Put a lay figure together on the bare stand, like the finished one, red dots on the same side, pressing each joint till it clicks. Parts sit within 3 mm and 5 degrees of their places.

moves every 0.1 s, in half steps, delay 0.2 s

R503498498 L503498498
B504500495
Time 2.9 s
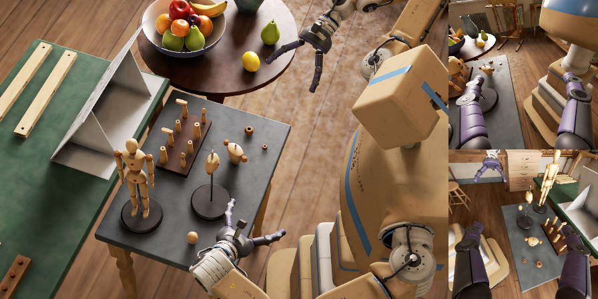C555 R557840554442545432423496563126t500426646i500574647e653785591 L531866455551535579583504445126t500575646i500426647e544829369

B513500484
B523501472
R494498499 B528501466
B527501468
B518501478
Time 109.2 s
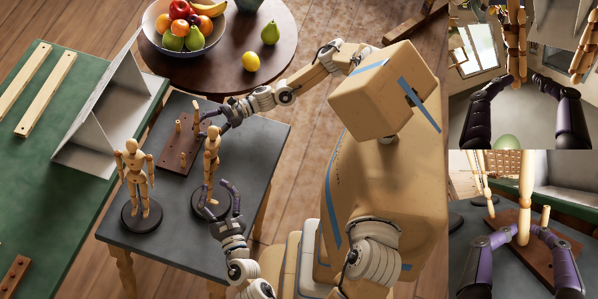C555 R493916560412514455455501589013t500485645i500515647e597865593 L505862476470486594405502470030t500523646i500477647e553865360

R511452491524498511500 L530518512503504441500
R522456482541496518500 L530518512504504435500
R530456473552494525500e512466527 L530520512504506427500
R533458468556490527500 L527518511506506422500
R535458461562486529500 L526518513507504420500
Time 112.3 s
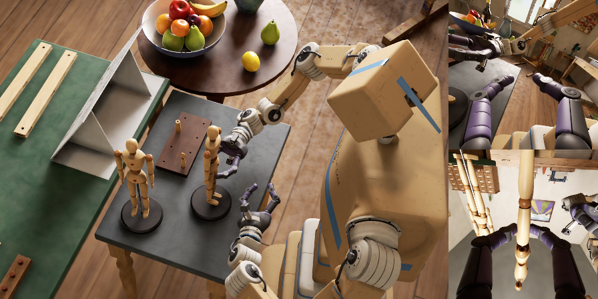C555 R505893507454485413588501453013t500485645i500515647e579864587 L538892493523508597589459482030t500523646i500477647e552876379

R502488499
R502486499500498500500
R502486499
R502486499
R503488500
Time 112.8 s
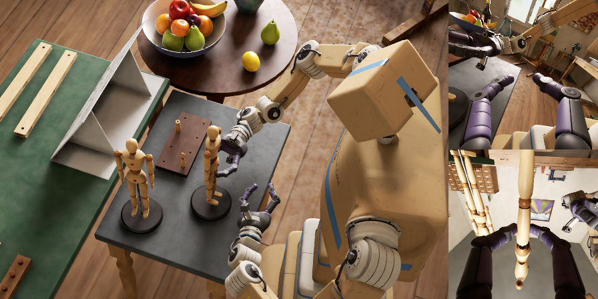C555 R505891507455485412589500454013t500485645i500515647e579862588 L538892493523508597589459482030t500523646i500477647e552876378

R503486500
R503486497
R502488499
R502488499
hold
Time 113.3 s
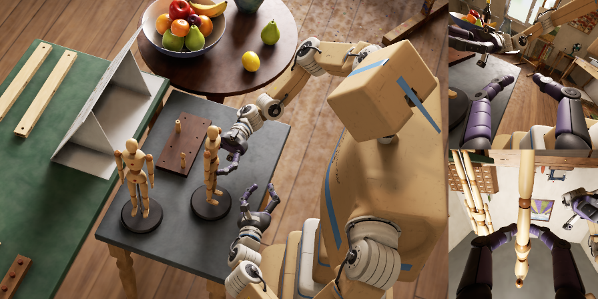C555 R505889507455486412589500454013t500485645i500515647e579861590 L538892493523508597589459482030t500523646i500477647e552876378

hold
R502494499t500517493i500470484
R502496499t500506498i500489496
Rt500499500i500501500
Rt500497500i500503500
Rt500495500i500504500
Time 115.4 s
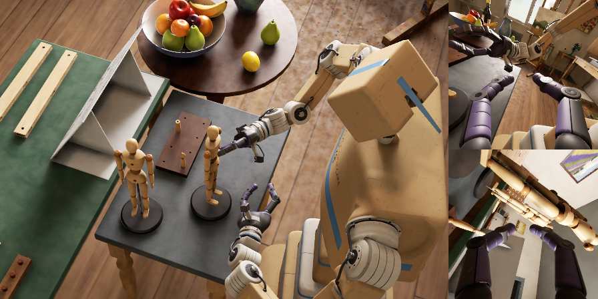C555 R505894523418492443530410470019t500481645i500516645e600868591 L538892493523508597589459482030t500523646i500477647e552876379

R489510512440526446500
R489510512440528446500e504508492
R488512510443530449500i500501500e497508490
R486510509441534450500
R487508506442536452500
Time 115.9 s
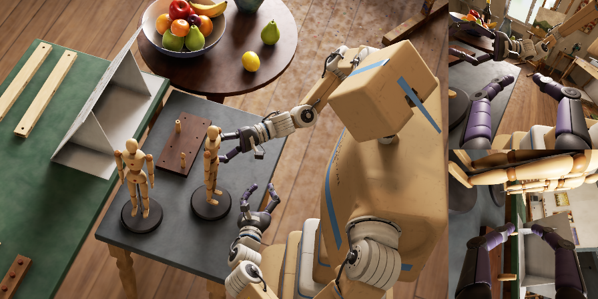C555 R501899527408512463478406525026t500478646i500521647e603870589 L538892493523508597589459482030t500523646i500477647e552876379

R485508504445540452500
R483508504446544453500
R481508502448548452500
R480508501452550454500
R479506499457550457500e453522448
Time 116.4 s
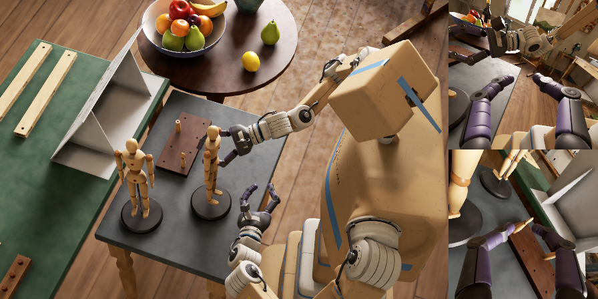C555 R496903530410540484464449578027t500478646i500522647e598876582 L538892493523508597589459482030t500523646i500477647e552876379

R479504496464548462500e451524437
R479506496471546464500
R481506495476544468500
R483506496480540470500
R485506494483534473500
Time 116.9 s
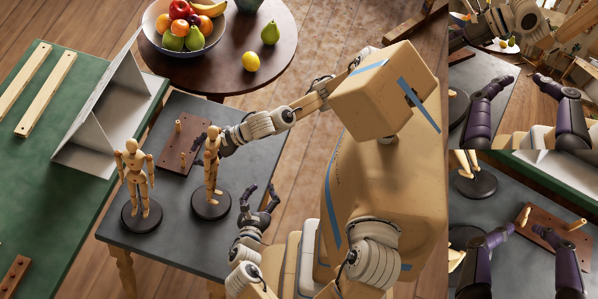C555 R490906530427568502494491599027t500478646i500522647e587882564 L538892493523508597589459482030t500523646i500477647e552876379

R487506497488528479500
R494502499494516487500
hold
hold
hold
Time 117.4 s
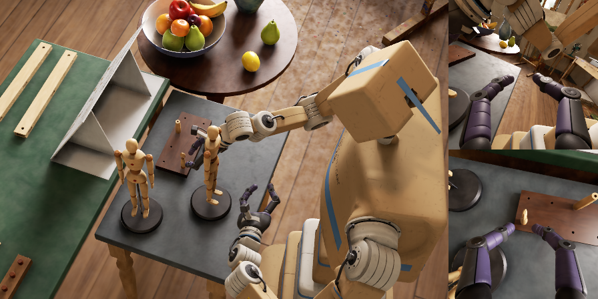C555 R488909529443582509518501598027t500478646i500522647e579882553 L538892493523508597589459482030t500523646i500477647e552876378

hold
hold
R500498503
hold
R500498500500502500500
R502496499
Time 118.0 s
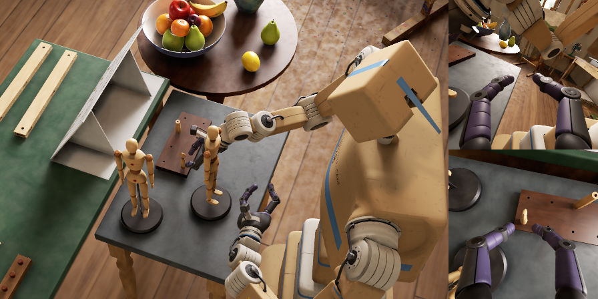C555 R487909530443582510518501598027t500478646i500522647e578882553 L538892493523508597589459482030t500523646i500477647e552876378

hold
R503500500
R497510503500498500500
R490520503502498499500
R485524504
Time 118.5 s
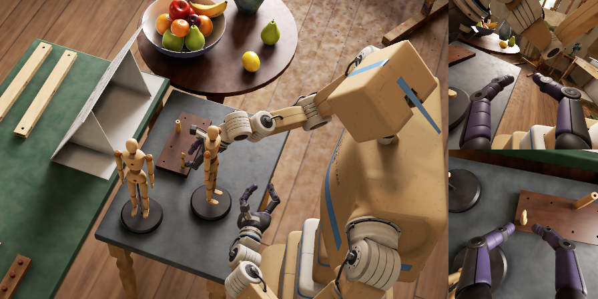C555 R487909530443582510519501598027t500478646i500522647e578882553 L538892493523508597589459482030t500523646i500477647e552876378

R484522503t500505500i500494500
R488518502
R493512501t500505500i500494500
Rt500505500i500494500
R500498500t500505500i500494500
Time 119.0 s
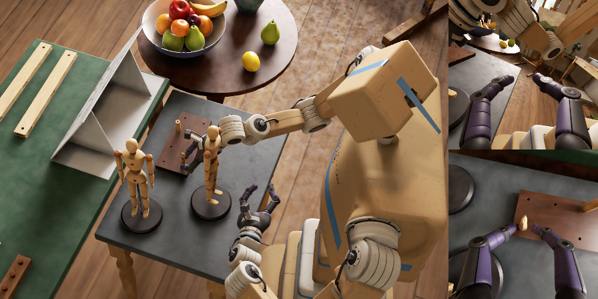C555 R483915530444582510518500598018t500482646i500517647e577882551 L538892493523508597589459482030t500523646i500477647e552876378

Rt500505500i500494500
Rt500505498i500492497
Rt500514493i500478489
Rt500522488i500467480
Rt500524486i500465477
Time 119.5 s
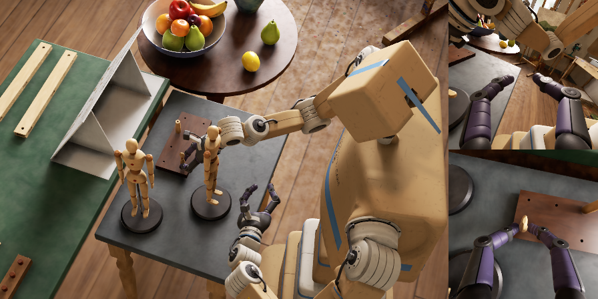C555 R483916530443582510518500598010t500486646i500513647e577882550 L538892493523508597589459482030t500523646i500477647e552876378

Rt500524487i500464477
hold
hold
R503480500500498503500
R501466502502496509500
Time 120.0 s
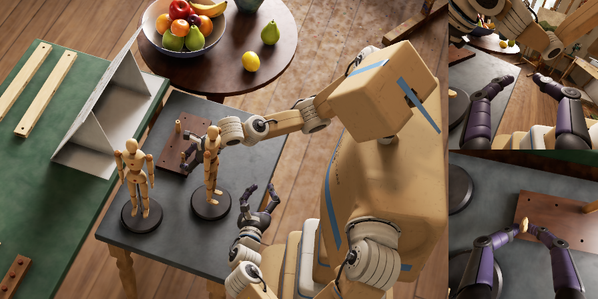C555 R483916530443582510518500598007t500488645i500512646e577882550 L538892493523508597589459482030t500523646i500477647e552876378

R499472506508488522500
R499484508511476535500
R496492517512468540500e550504558
R488494523513462538500e547498560
R478494536516452536500e535486567
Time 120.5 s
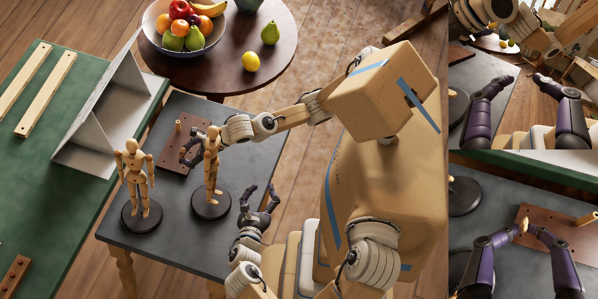C555 R481910533425566505502495600007t500488645i500512646e584882561 L538892493523508597589459482030t500523646i500477647e552876378

R471492553518444529500e514468577
R469484567518440516500e483446586
R471476578518440500500
R482468582514450486500
R495462576508462475500
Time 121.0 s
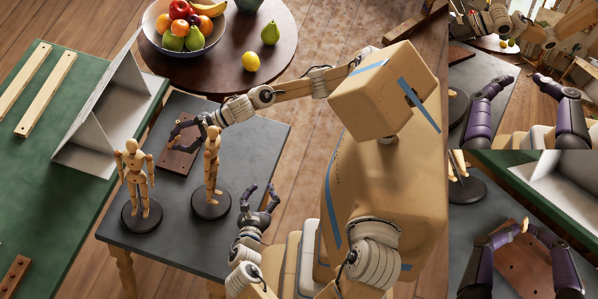C555 R473907547419552475457475587007t500488645i500512646e584872582 L538892493523508597589459482030t500523646i500477647e552876378

R506460565506474469500
R513462554503484466500
R516468539502492465500
R517474527499498464500
R514482517501504466500
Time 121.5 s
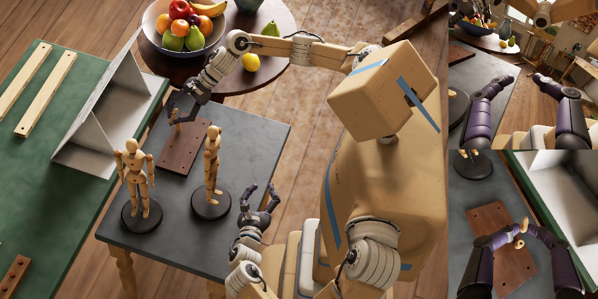C555 R475900563442572462435486574007t500488645i500512646e569852590 L538892494523508597589459482030t500523646i500477647e552876378

R509490505501506473500
R506492501502504483500e467466488
hold
hold
hold
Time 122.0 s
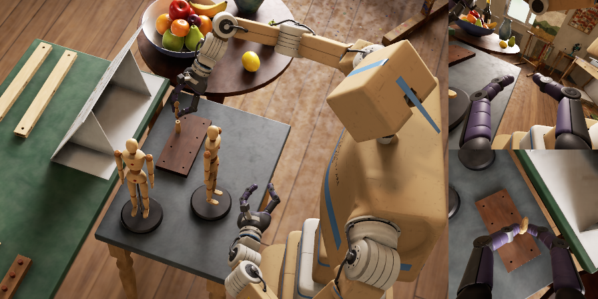C555 R477898565456582464435499576007t500488645i500512646e561843589 L538892493523508597589459482030t500523646i500477647e552876378

hold
hold
R503496495
R505496493
R503496495
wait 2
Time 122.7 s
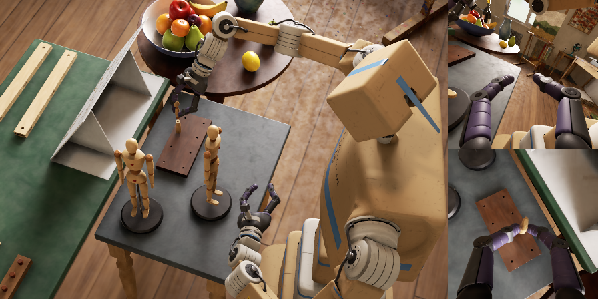C555 R477898565456582464435499576007t500488645i500512646e561843589 L538892493523508597589459482030t500523646i500477647e552876378

hold
R503498497
R503502497500500503500
R503504497
R504506499
R504508499
R503508497
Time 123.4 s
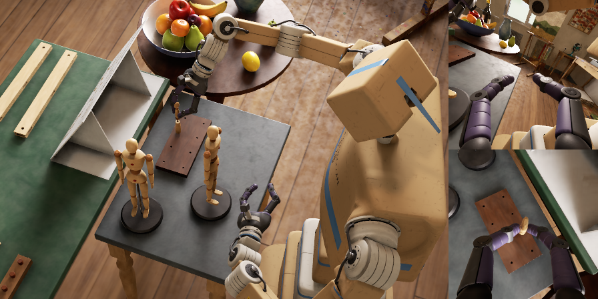C555 R477899565455582464435498576007t500488645i500512646e562844589 L538892494523508597589459482030t500523646i500477647e552876378

R502506496
R503506497
R503506497
R503508497
R503506497
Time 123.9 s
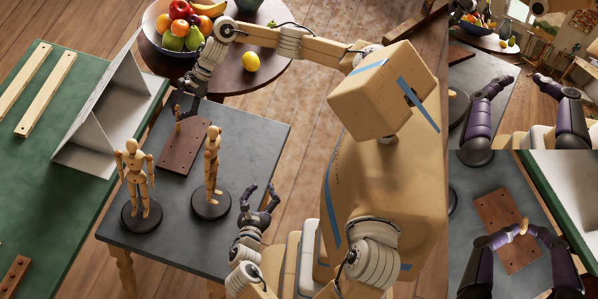C555 R477902565455582464435499576007t500488645i500512646e562845588 L538892493523508597589459482030t500523646i500477647e552876378

R504506499500502500500
hold
hold
R503504497
R503502497t500513494i500478489
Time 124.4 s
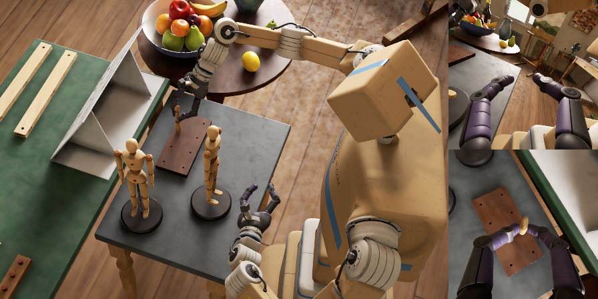C555 R477902565454581464436498577007t500488645i500512646e562846588 L538892493523508597589459482030t500523646i500477647e552876378

R503498497t500501500i500498500
R503496497t500498500i500502500
Rt500497500i500504500
Rt500492500i500508500
Rt500491500i500509499
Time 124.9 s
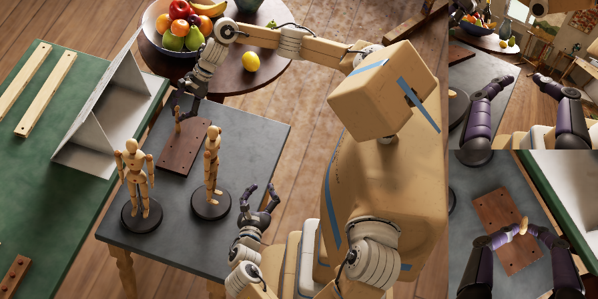C555 R477902565454581464436498577012t500486646i500514647e562846588 L538892494523508597589459482030t500523646i500477647e552876378

R507490502t500494500i500507500
R518476509i500503500
R521470513500502503500
R519476510498506507500
R515484506497510513500
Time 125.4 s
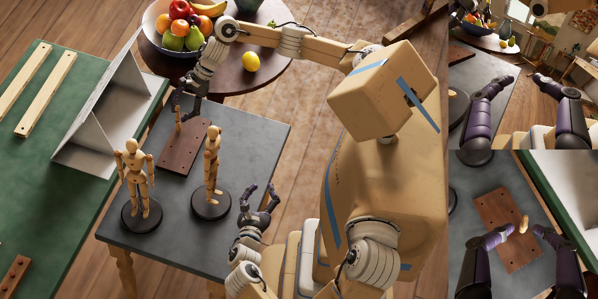C555 R479899566454581464436498577029t500477646i500523647e565845591 L538892493523508597589459482030t500523646i500477647e552876378

R513492503495516519500
R513502500493520524500
R513510500492524525500
R513516497489526527500
R515524490487530529500
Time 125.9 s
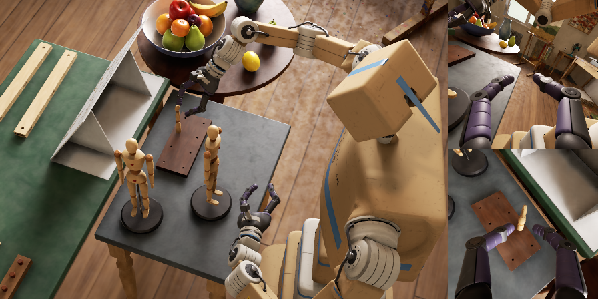C555 R482898568438572469448492585029t500477646i500523647e581855596 L538892493523508597589459482030t500523646i500477647e552876378

R516530485486534530500
R516536479484538531500
R517538476484542531500e570574435
R517538473486544527500
R515532475489542524500
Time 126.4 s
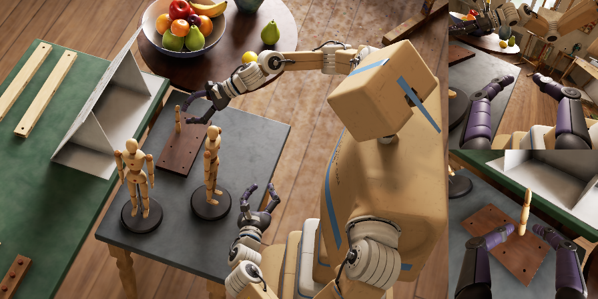C555 R485905565414549484479495598029t500477646i500523647e602872587 L538892493523508597589459482030t500523646i500477647e552876378

R513526474491542520500
R508516478496542517500
R503510482500540513500
R498506488505536509500
R492502494509532505500
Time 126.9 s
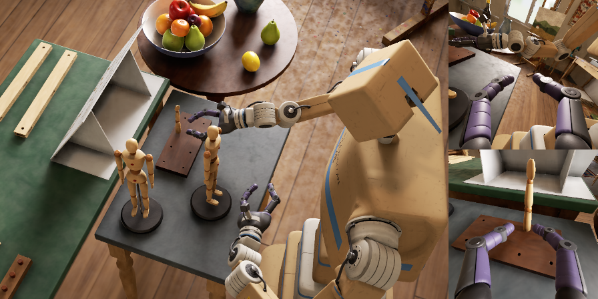C555 R488912560406532514516504599029t500477646i500523647e608886562 L538892493523508597589459482030t500523646i500477647e552876379

R492500496508526501500
hold
R499496496501504502500
hold
hold
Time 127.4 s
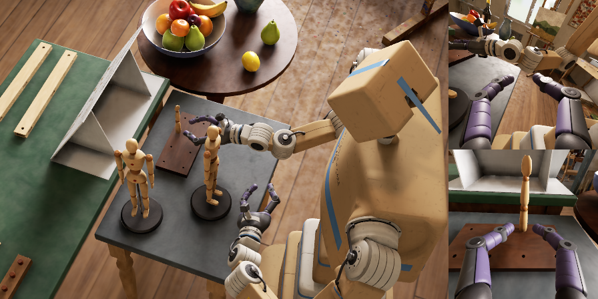C555 R486913560411528535536500593029t500477646i500523647e603889549 L538892493523508597589459482030t500523646i500477647e552876379

R488502505
R475506510
R470506514500500503500
R473506512t500504500i500495500
R478504508500500500500
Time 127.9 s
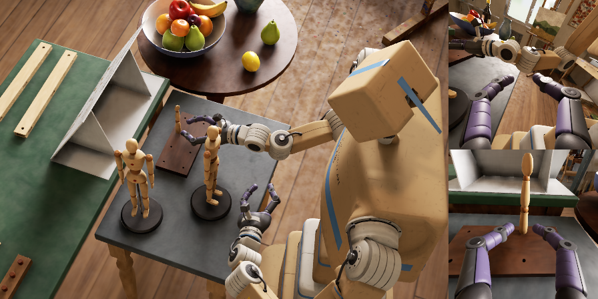C555 R483914562411528535537500593029t500477646i500523647e599888549 L538892493523508597589459482030t500523646i500477647e552876379

R484502505t500504500i500495500
Rt500504500i500495500
R501498502t500504500i500495500
Rt500504500i500495500
Rt500504501i500495500
